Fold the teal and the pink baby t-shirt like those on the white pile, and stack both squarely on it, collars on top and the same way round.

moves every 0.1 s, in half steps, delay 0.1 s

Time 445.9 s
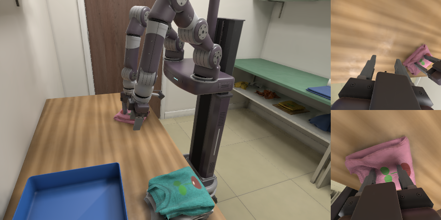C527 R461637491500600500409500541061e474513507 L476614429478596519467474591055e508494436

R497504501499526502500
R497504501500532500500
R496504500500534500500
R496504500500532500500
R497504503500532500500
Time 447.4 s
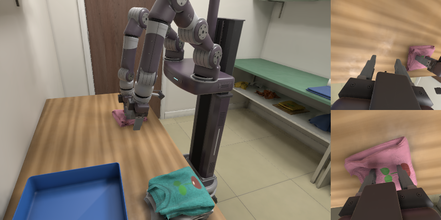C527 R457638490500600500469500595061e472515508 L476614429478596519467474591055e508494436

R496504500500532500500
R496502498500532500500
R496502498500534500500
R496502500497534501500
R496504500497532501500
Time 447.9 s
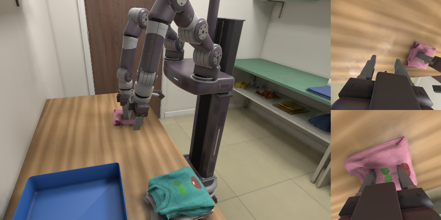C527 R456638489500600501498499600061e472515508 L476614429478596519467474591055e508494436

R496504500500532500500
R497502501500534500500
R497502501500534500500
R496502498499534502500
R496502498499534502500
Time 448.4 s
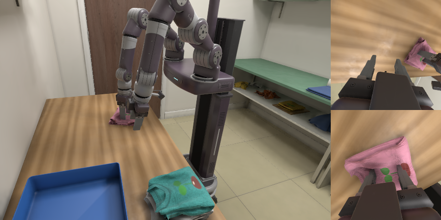C527 R455638489500600500528500596061e471516508 L476614429478596519467474591055e508494436

R497502501500534500500
R497504501498534499500
R497504501497534501500
R497502501499534502500
R497502501500534500500
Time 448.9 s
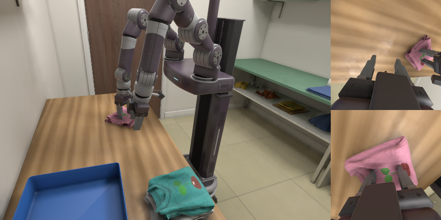C527 R454638488500600500557500582061e471516508 L476614429478596519467474591055e508494436

R498504499500534500500
R498504499500532500500
R497502501500532500500
R497502501499534502500
R498504499499534502500
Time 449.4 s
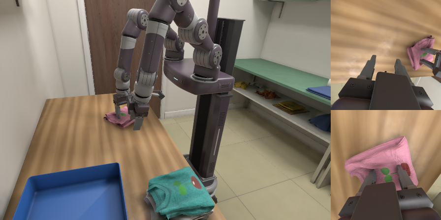C527 R453638488500600500579500562061e471516508 L476614429478596519467474591055e508494436

R498502499500534500500
R497502501500534500500
R499504502499534502500
R499504502499532502500
R499502502500520500500
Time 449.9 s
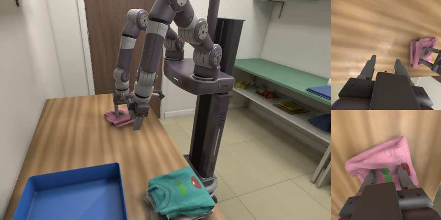C527 R452638488500600500594500534061e471516508 L476614429478596519467474591055e508494436

hold
hold
hold
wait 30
R501502503499512502500
R501502503499526502500
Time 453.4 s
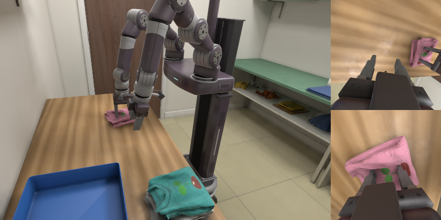C527 R452638488500600500597500525061e470517509 L476614429478596519467474591055e508494436

R502502501500530500500
R502502501500526500500
R501500503500506500500
R501498503500484500500
R501496503500472500500
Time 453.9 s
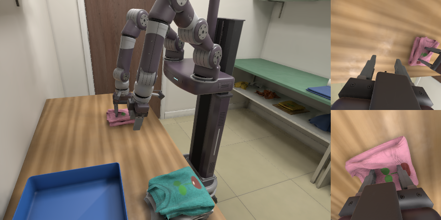C527 R452637488500600500599500510061e471516509 L476614429478596519467474591055e508494436

R502494501499472502500
R502490501499482502500
R501484503500492500500
R501476503500496500500
R501470503
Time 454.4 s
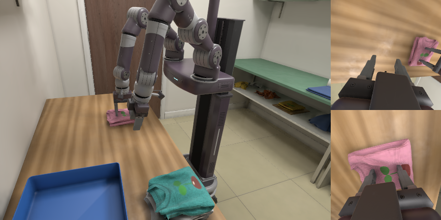C527 R452635488500600500596500527061e471514509 L476614429478596519467474591055e508494436

R501466503500498500500
R501462503
R502456501500498500500
R502456501500496500500
R501472503
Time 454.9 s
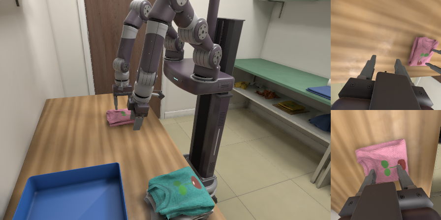C527 R452626488499600500596501528061e474507512 L476614429478596519467474591055e508494436

hold
R499498502
hold
R498498504498498499500 L497498501497500501500
R493494512497488501500 L477500493492498508500
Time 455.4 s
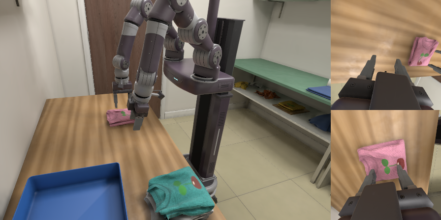C527 R452622488500600500595500530061e475504513 L476614429478596519467474591055e508494436

R487490521496476500500 L454502485486498512500
R483490525494468500500 L446504480484496513500
R481492525494468500500 L448502480482496512500
R482492523493468501500 L456502480483496510500
R484494522495468502500 L462502482482496508500
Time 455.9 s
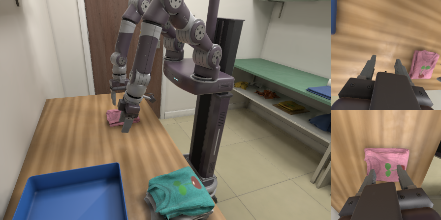C527 R447620493500600495585503552061e472502518 L464615424469595506466483593055e504496437

R485494520495468502500 L468502484483494504500
R483496519493468501497 L471502486484494502500
R484496517493468501500 L475504487485496500500
R487496516496468500500 L482506492486496496500
R488498512496468500500 L486506496489496495500
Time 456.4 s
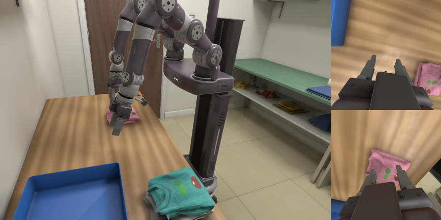C527 R443619497501599489566508575058e468501523 L456617419468594491462496593055e499499441

R487498510493468501500 L491508501492494494500
R488498508493468501500 L494510508494496493500
R490498504493468501500 L495510513494496493500
R490500502494470504500 L496510520498496490500
R491500501496470505500 L500512526500498489500
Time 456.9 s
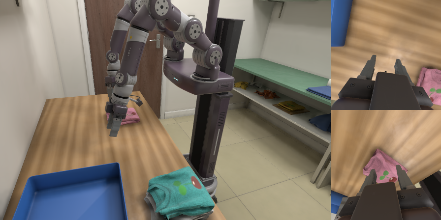C527 R439619499504599484540513591058e465502527 L453620421475595484459505591055e495502444

R491500501496472505500 L502514531505500489500
R493504501494472504497 L501514535506500490500
R491506501493472506497 L500514541509500489500
R492506499495472507500 L499514549511500489500
R492508499495472507500 L498512556515502491500
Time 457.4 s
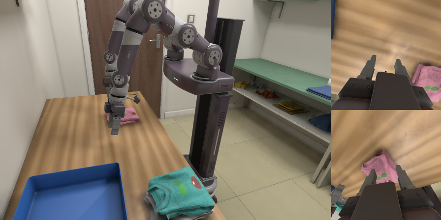C527 R436621499504598481513519597057e463503528 L453624430485598489459504591055e490504449

R492510499493472506500 L497510559516502494500
R492510499494472504500 L493510564519504495500
R492510499496472505500 L489508567520504498500
R492512499495472507500 L485506572522504500500
R492512499495470507500 L484504574522506500500
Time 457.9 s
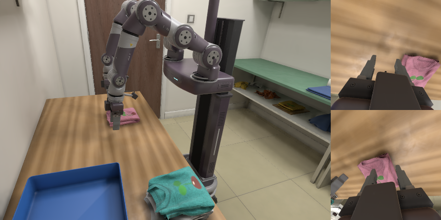C527 R434624498505597477486523596055e461507529 L450627447490599505461491592055e486507454

R492514499493470506500 L478500578524506504500
R492514499493474506500 L476498572524504506500
R496508498497484503500 L485496546516504504500
hold
L502498501
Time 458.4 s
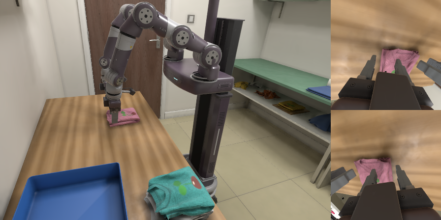C527 R432627498507596474464526590055e458511530 L445627463487597522466475591055e483510459

R502498501
hold
hold
L503498499
hold
L504498500
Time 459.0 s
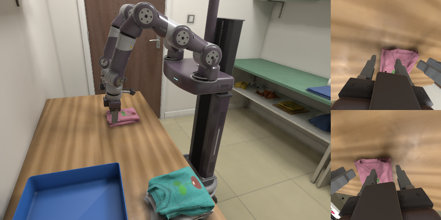C527 R432627498506596474465526590055e458511530 L445627463487597523466474590055e483510458

hold
hold
hold
R500512500500500500496 L500514504500500500496
R501526498500500500493 L497528507500500500493
R501532498 L497530507
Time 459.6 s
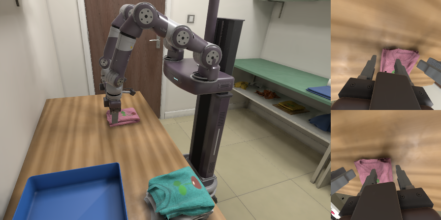C527 R432628498506596474465526590051e458512529 L445629463487597523466474590051e483511458

R501526498499500502500 L498526504
R503522499 L501522503
R503520499 L503520503
R502518501 L501516503
R502512501500500500493 L502514501500500500493
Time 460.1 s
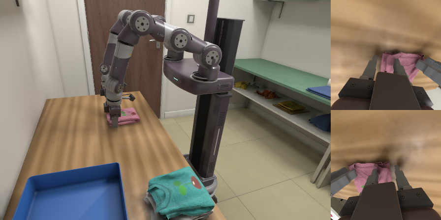C527 R431636497506596474465526590048e456519528 L444636464487597523466474590048e480517459

R501506498 L501508503
R502502496500500500494 L500506504500498500489
R504502495 L499504508
R504502495500500500495 L497504507500500500495
R502502494 L496504509
